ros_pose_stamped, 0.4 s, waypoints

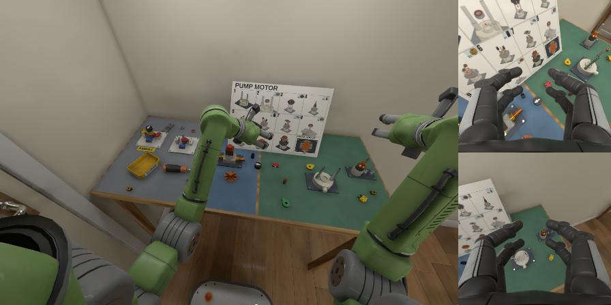R 523 -376 316, 76 -30 -58, -37 -93 -1, 37, tips 18 -26 147, 18 26 147, -18 27 147, -18 -27 147. L 612 -40 179, 57 -56 -61, -70 -72 0, 41, tips 18 28 147, 18 -28 147, -18 -28 147, -18 29 147. Base. Camera 111 11 625, 66 10 -75, 15 -99 0
right_pose: {position: {x: 0.5225, y: -0.3756, z: 0.3163}, orientation: {x: 0.872, y: -0.170, z: 0.451, w: 0.083}}
right_gripper: {position: 0.0366}
right_thumb: {thumb_x: 0.0184, thumb_y: -0.0262, thumb_z: 0.1468}
right_index: {index_x: 0.0184, index_y: 0.0265, index_z: 0.1466}
right_middle: {middle_x: -0.0184, middle_y: 0.0267, middle_z: 0.1466}
right_ring: {ring_x: -0.0184, ring_y: -0.0268, ring_z: 0.1468}
left_pose: {position: {x: 0.6118, y: -0.0395, z: 0.1791}, orientation: {x: 0.831, y: -0.338, z: 0.410, w: 0.168}}
left_gripper: {position: 0.0408}
left_thumb: {thumb_x: 0.0184, thumb_y: 0.0285, thumb_z: 0.1467}
left_index: {index_x: 0.0184, index_y: -0.0284, index_z: 0.1470}
left_middle: {middle_x: -0.0184, middle_y: -0.0284, middle_z: 0.1469}
left_ring: {ring_x: -0.0184, ring_y: 0.0285, ring_z: 0.1466}
base: {forward: 0.0000, left: 0.0000, turn_left: 0.000}

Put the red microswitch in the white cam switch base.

right_pose: {position: {x: 0.5216, y: -0.3759, z: 0.3166}, orientation: {x: 0.872, y: -0.170, z: 0.452, w: 0.083}}
right_gripper: {position: 0.0364}
right_index: {index_x: 0.0184, index_y: 0.0268, index_z: 0.1470}
right_middle: {middle_x: -0.0184, middle_y: 0.0273, middle_z: 0.1469}
right_ring: {ring_x: -0.0184, ring_y: -0.0271, ring_z: 0.1470}
left_pose: {position: {x: 0.6207, y: -0.0985, z: 0.1107}, orientation: {x: 0.891, y: -0.151, z: 0.421, w: 0.072}}
left_gripper: {position: 0.0405}
left_thumb: {thumb_x: 0.0184, thumb_y: 0.0276, thumb_z: 0.1467}
left_index: {index_x: 0.0184, index_y: -0.0280, index_z: 0.1470}
left_middle: {middle_x: -0.0184, middle_y: -0.0280, middle_z: 0.1468}
left_ring: {ring_x: -0.0184, ring_y: 0.0281, ring_z: 0.1465}
base: {forward: 0.0001, left: 0.0001, turn_left: 0.000}
